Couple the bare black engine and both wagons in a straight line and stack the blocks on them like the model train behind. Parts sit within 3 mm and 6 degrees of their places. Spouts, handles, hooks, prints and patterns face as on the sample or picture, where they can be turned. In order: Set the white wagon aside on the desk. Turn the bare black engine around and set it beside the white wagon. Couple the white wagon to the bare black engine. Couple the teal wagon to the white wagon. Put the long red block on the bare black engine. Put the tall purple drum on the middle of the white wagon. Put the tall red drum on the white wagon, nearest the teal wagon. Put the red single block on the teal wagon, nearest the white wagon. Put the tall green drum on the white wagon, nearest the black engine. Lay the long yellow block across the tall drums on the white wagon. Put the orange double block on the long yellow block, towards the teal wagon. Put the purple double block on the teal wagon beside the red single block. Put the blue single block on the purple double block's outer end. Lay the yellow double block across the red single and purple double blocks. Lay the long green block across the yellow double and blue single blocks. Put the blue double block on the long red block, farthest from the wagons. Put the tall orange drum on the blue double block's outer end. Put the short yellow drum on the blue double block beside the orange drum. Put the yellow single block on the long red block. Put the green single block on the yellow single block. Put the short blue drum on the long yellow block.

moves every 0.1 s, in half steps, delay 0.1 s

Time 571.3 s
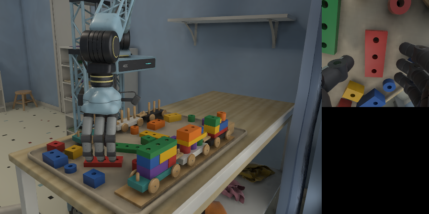C515 R464570416500600498503498400074t500450676i530548678m500548678r470548678e472437513

R497514501498502499500t500502500i500498500m500498500r500498500e507508499
R498532499t500505500i500495500m500495500r500495500e507516494
R498540499i500491500r500491500
R498534499t500505500i500495500m500495500r500495500
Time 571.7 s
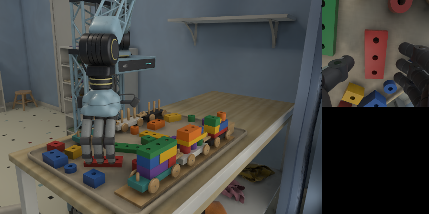C515 R464574416501600497502497400069t500453676i530545678m500545678r470545678e472439512

R499520502t500505500i500495500m500495500r500495500
Rt500505500i500496500m500495500r500496500
Rt500503500i500498500m500499500r500498500
R500502500t500513498i500493499m500494499r500493499
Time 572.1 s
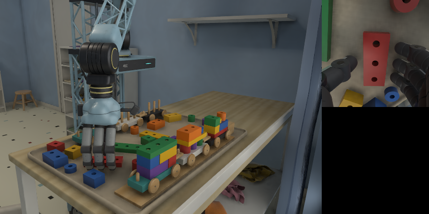C515 R463578416501600497502497400060t500457676i530539678m500540678r470539678e472441511

Rt500501500i500512500m500489500r500512500
Rt500515500m500489501
Rt500519500m500489501
hold
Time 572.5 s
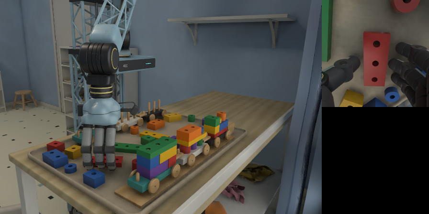C515 R463578417501600497502497400039t500467676i530549678m500529679r470549678e472441511

Rt500520498m500489499
Rt500518497m500485497
Rt500516495m500482495
Rt500512493m500482495
